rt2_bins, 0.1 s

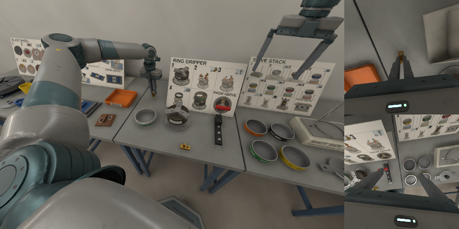R 703 -95 313, 0 0 -100, 0 -100 0, 128. L 640 480 52, 0 0 -100, 15 -99 0, 11. Base. Camera 127 42 521, 60 34 -72, 49 -87 0

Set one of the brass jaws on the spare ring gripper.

0 128 128 128 128 128 128 0 119 115 138 128 127 115 255 128 128 128
